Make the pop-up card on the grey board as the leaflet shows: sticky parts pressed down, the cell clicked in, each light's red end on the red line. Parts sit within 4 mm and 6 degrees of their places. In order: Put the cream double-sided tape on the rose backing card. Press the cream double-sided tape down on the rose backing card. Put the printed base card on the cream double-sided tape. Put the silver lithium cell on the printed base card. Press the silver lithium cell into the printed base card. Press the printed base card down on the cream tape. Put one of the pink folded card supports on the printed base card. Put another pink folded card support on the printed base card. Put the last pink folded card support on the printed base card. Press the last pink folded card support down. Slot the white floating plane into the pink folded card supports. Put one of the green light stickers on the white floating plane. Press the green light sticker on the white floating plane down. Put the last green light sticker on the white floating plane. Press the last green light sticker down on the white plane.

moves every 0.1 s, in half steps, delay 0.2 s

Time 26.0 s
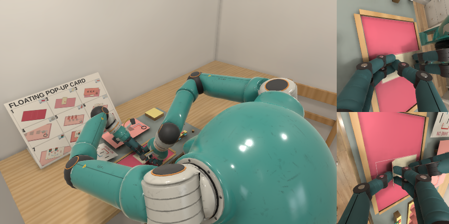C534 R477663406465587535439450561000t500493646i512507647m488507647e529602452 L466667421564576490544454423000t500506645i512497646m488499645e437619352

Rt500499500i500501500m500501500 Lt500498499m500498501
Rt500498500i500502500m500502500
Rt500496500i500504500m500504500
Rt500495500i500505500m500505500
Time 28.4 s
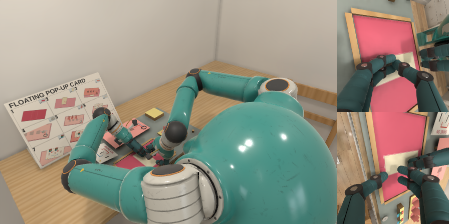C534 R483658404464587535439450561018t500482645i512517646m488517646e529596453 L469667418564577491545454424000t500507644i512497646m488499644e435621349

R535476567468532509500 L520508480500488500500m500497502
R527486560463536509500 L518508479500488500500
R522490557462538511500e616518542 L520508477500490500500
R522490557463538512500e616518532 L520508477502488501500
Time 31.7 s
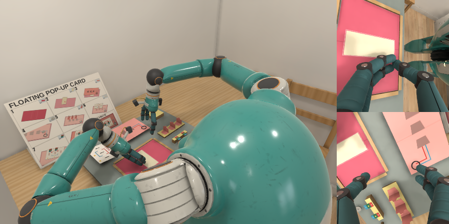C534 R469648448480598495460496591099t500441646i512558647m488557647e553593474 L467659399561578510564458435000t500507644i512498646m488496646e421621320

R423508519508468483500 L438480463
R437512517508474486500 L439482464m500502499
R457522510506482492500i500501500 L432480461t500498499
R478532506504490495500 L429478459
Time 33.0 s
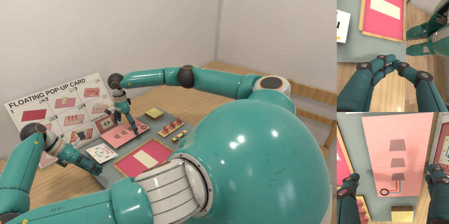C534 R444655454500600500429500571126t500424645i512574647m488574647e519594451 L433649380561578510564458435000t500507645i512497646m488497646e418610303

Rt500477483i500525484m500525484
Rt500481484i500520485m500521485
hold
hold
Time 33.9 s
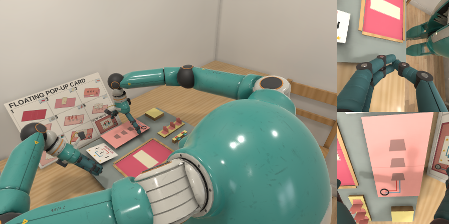C534 R444655454500600500429500571126t500399626i512599631m488602629e519594451 L433649380561578510564458435000t500507645i512497646m488497646e418610303

R488524506t500512509i500489508m500488509
R492520504t500510507i500495503m500489507
R496520502t500505504i500495503m500493504
R499522502t500501501i500499501m500498501
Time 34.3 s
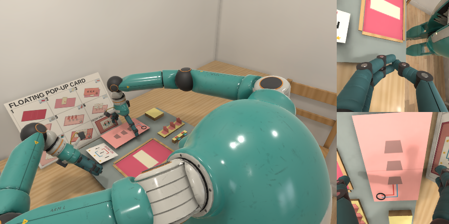C534 R442659456500600501429499571126t500411637i512585640m488588638e517596448 L433649380561578509564458435000t500507645i512497646m488497646e418610303

R500522500i500498501m500499500
R501516498t500501500i500501500m500501500
R500506500t500503501i500499500m500499500
Rt500501500m500501499
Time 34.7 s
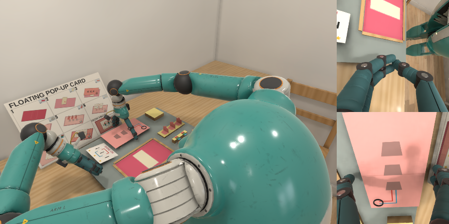C534 R441664456500600501429499571126t500416641i512582642m488581642e516598446 L433649380561578510564458435000t500507645i512497646m488497646e418610303

Rt500501501i500498501m500499500
Rt500502502i500496502m500497502
Rt500510505i500491504m500491505
Rt500505503i500496502m500491504
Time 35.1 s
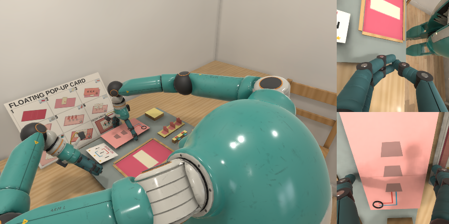C534 R441664456500600501429499571126t500418641i512580643m488581642e516599446 L433649380561578510564458435000t500507645i512497646m488497646e418610303

Rt500504502i500497502m500497502
Ri500496501m500496501
Rt500502501
Rt500503501
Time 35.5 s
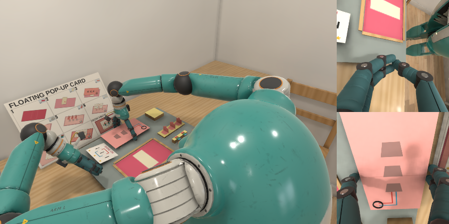C534 R441664456500600501429499571126t500424645i512575645m488574646e516599446 L433649380561578510564458435000t500507645i512497646m488497646e418610303

Rt500501501i500498501m500498501
Rm500498501
Rt500501501i500497501m500497501
Ri500498500m500498500
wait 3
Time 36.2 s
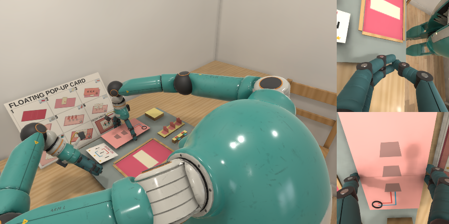C534 R441664456500600501429499571126t500425646i512570647m488570647e516598446 L433649380561578510564458435000t500507645i512497646m488497646e418610303

R500496500
R500490500
R500488500
R500490500
R500494500
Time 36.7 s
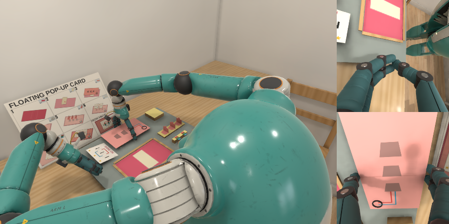C534 R441663456500600501429499571126t500425646i512570646m488570646e516598446 L433649380561578510564458435000t500507645i512497646m488497646e418610303

Rt500501500
hold
hold
R508480489499500502500
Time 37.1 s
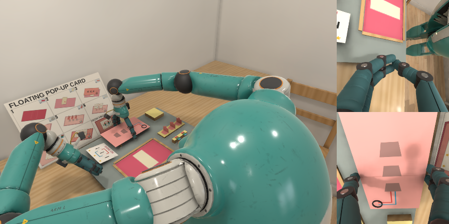C534 R441662456500600501429499571126t500425646i512570646m488570646e516597447 L433649380561578510564458435000t500507645i512497646m488497646e418610303

R519464474
R535468451498500503500
R548484426495500504500i500498501
R558494413495500504500
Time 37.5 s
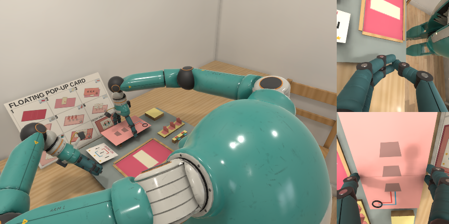C534 R444657452498600500429499571126t500425645i512570646m488570646e519595451 L433649380561578510564458435000t500507645i512497646m488497646e418610303

R557498411495500504500
R557502408492500504500m500498501
R557502408492500504500
R556502412494500505500i500499500
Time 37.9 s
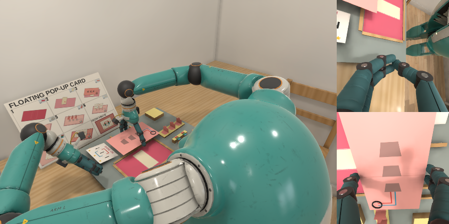C534 R456655433495600497429499570126t500425645i512570647m488570646e529595460 L433649380561578510564458435000t500507645i512497646m488497646e418610303

R551504419494500505500
R536518442m500499500
R518528469496500499500
R507522488
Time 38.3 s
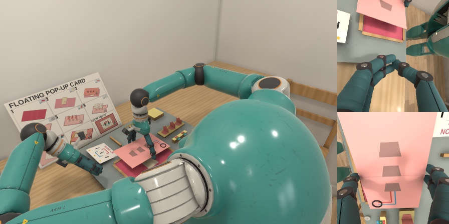C534 R468656415491599493429499570126t500424645i512570647m488570647e533597464 L433649380561578510564458435000t500507645i512497646m488497646e418610303

hold
R500500500
hold
R500502500t500503501i500498501m500498501
R500508500t500505502i500497501m500497501
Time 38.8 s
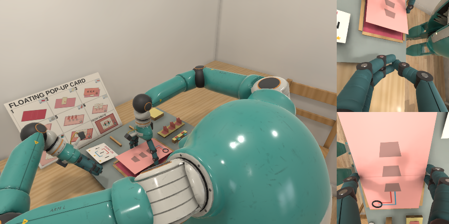C534 R469660412492599491429501571126t500424645i512570646m488570647e533600463 L433649380561578510564458435000t500507645i512497646m488497646e418610303

R502516501500500497500
R502518501t500505502i500496501m500496501
R500514500500500500500t500503501i500497501m500497501
R500508500t500501500i500499500m500499500
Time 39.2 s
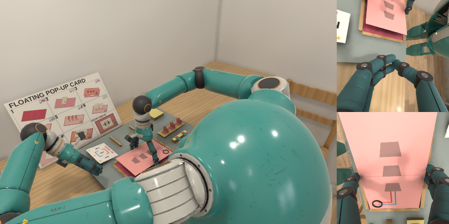C534 R469662412493599491429502571126t500426646i512570647m488570647e533600463 L433649380561578510564458435000t500507645i512497646m488497646e418610303

Rt500499500i500501500m500501500
Rt500498499i500503500m500503500
Rt500497498i500504500m500504500
Rt500495497i500505499m500505499
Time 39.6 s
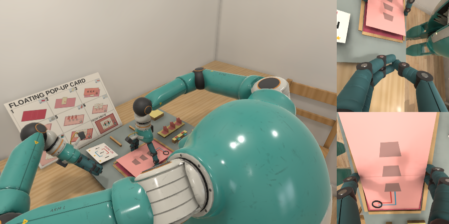C534 R469664412493599491429501570126t500424645i512570646m488570646e533602463 L433649380561578510564458435000t500507645i512497646m488497646e418610303

Rt500497499i500506498m500507498
Ri500504498m500506497
hold
Rt500501500m500501499
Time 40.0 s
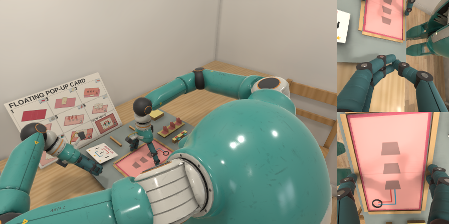C534 R469664412493599491429501571126t500420643i512576645m488577645e533602463 L433649380561578510564458435000t500507645i512497646m488497646e418610303

hold
Rm500499501
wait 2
R500494497510500493500
R499488494520500487500t500505502i500497502m500494502
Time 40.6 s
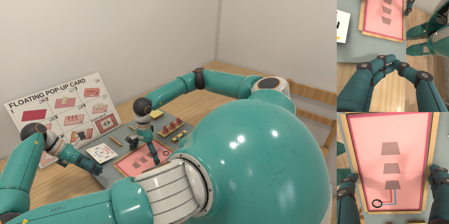C534 R469664412493599491429501571126t500421643i512578644m488578644e533602463 L433649380561578510564458435000t500507645i512497646m488497646e418610303

R499490494516500489500t500513502i500489502m500486502
Ri500489502
Ri500489501m500489501
R500500500t500508500i500488500m500489500
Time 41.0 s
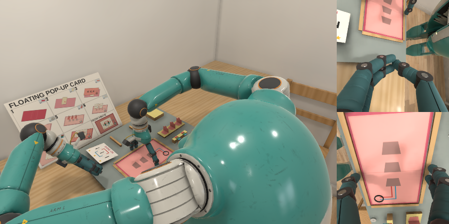C534 R470662412500600500429500571124t500429645i512572646m488569647e528598459 L433649380561578510564458435000t500507645i512497646m488497646e418610303

Rt500507500i500488500m500489500
Rt500507500i500489500m500489500
Rt500506500i500489500m500490500
Rt500506500i500495500m500496500
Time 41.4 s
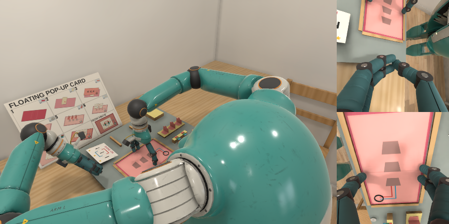C534 R470662412500600500429500571100t500439646i512557647m488556647e528598459 L433649380561578510564458435000t500507645i512497646m488497646e418610303

Rt500507500i500495500m500496500
Rt500506500i500499500m500501500
Rt500499500i500496500m500496500
Rt500500499i500498500m500499500
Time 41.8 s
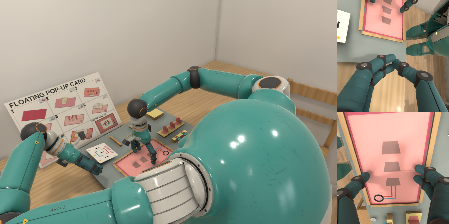C534 R470662412500600500429500571088t500445646i512550647m488550647e528598459 L433649380561578510564458435000t500507645i512497646m488497646e418610303

Rt500499500i500499500m500500499
Rt500506500i500496500m500497500
Rt500504500i500501500m500499500
R500502500t500505500i500497500m500497500
R500506500t500501500i500502500m500501500
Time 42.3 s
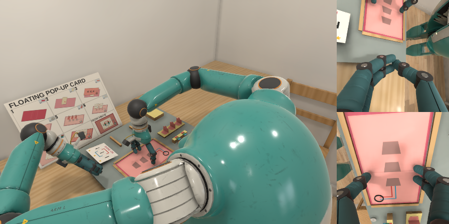C534 R470662412500600500429500571081t500449646i512547647m488548647e528598459 L433649380561578510564458435000t500507645i512497646m488497646e418610303

R500512500i500501500
R500514500
R500514500
hold
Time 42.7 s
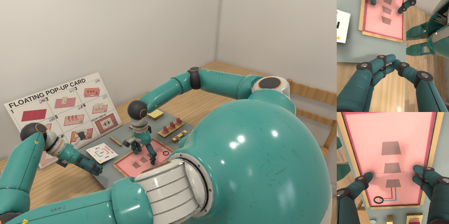C534 R470664412500600500429500571079t500451646i512547647m488547647e528599459 L433649380561578510564458435000t500507645i512497646m488497646e418610303

hold
Ri500501500
R501506498
R501492498
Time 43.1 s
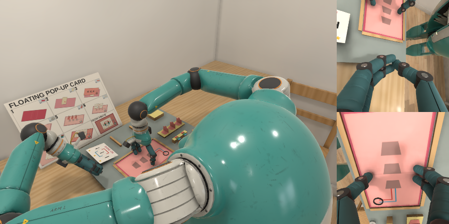C534 R469664412499600500429499571079t500451646i512547646m488548647e528600459 L433649380561578509564458435000t500507645i512497646m488497646e418610303

R500478500
R499468502
R500468500
R500480500
hold
